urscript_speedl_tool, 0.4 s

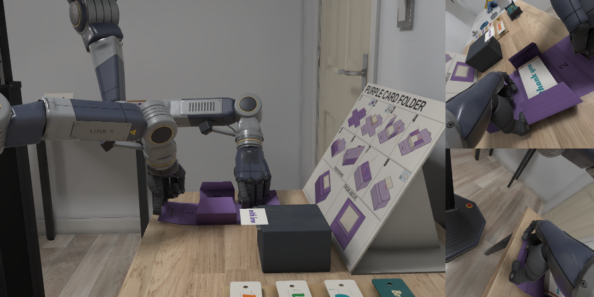R -144 355 956, 0 100 -5, -1 5 100, 30, tips 16 16 107, 17 78 108, 7 44 74, -10 41 66, -21 39 59. L 37 366 984, -6 100 1, -5 -1 100, 30, tips 16 -16 107, 16 -78 107, 6 -43 74, -10 -40 66, -21 -39 60. Base. Camera 363, 0 22 98, 100 2 0

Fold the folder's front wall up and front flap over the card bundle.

speedl(in_tool([-0.029, -0.002, -0.045, 0.00, -0.31, 0.01]), a=5) # right
rq_move(173) # right
set_thumb([0.000, 0.000, 0.000]) # right
set_index([0.000, 0.000, 0.000]) # right
set_middle([0.000, 0.000, 0.000]) # right
set_ring([0.000, 0.000, 0.000]) # right
set_little([0.000, 0.000, 0.000]) # right
speedl(in_tool([0.000, 0.000, 0.000, 0.00, 0.00, 0.00]), a=5) # left
rq_move(169) # left
set_thumb([0.000, 0.003, 0.002]) # left
set_index([-0.002, -0.003, 0.000]) # left
set_middle([0.000, 0.000, 0.000]) # left
set_ring([0.000, 0.000, 0.000]) # left
set_little([0.000, 0.000, 0.000]) # left
set_base([0.000, 0.000, 0.000])
